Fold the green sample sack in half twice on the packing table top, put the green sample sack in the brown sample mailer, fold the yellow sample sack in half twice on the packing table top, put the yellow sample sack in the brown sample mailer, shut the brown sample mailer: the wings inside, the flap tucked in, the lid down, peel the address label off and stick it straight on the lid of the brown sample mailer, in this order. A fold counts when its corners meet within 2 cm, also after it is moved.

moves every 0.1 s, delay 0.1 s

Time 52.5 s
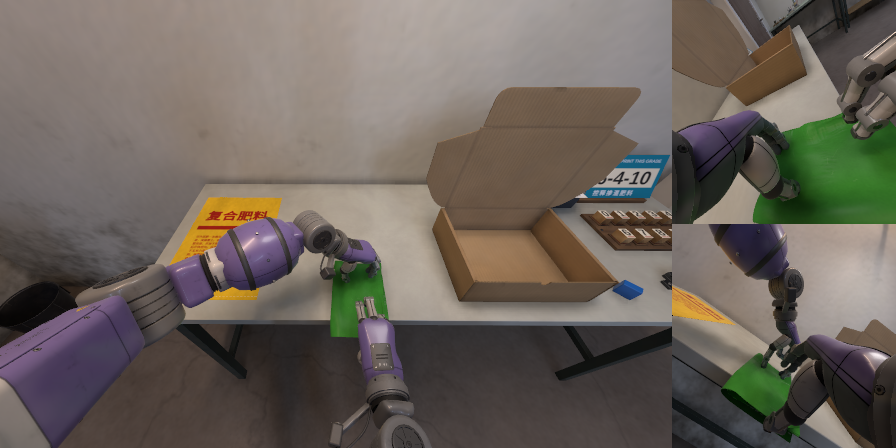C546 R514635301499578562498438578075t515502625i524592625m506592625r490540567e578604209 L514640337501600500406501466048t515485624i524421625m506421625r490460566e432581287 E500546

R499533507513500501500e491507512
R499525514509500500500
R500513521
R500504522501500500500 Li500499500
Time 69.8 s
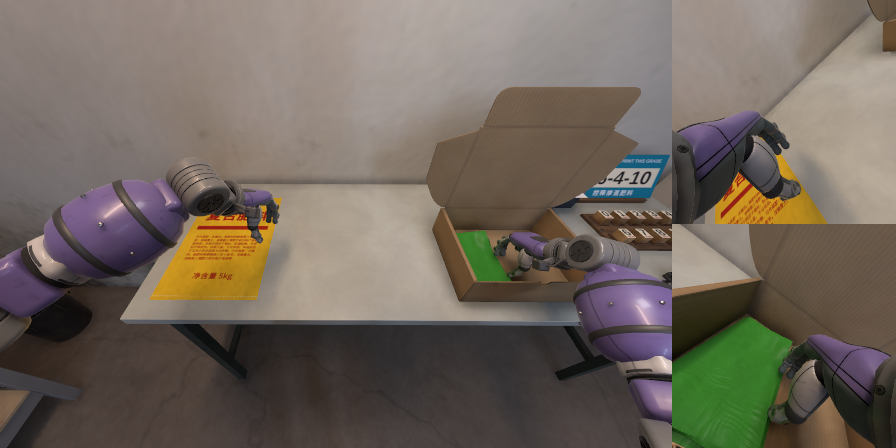C546 R613638345500600507500493600049t515515624i524579626m506579625r490540566e597592246 L457609350500600500474500403049t515485625i524421625m506421626r490460566e397567273 E500546

R499504498
R499501496
R498501494
R497501493
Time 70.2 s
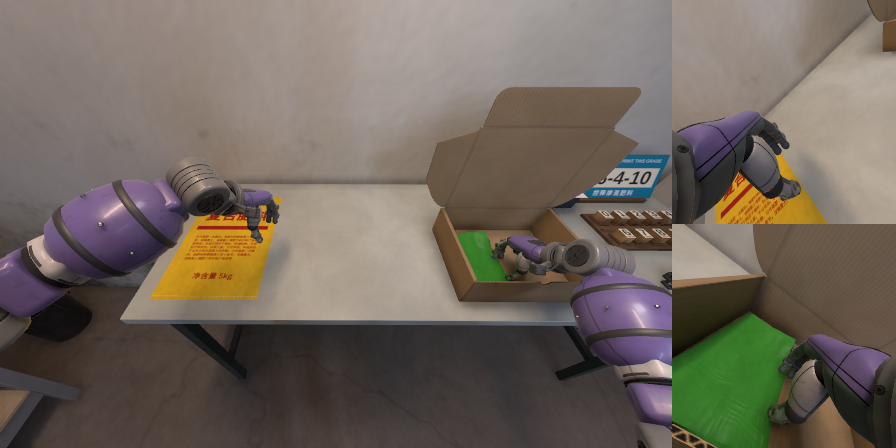C546 R613639344500600507500493600049t515515624i524579626m506579625r490540566e597593245 L457609350500600500474500403049t515485625i524421625m506421626r490460566e397567273 E500546

R497500494
R498499496
R499495498
R501491500
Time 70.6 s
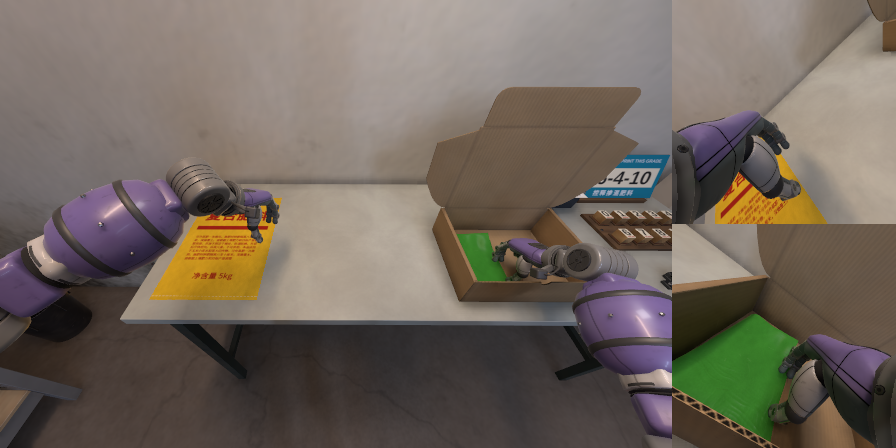C546 R612639341500600507500493600049t515515624i524579626m506579625r490540566e597594242 L457609350500600500474500403049t515485625i524421625m506421626r490460566e397567273 E500546

R502485502e501498503
R502481504
R502482505
R502487504
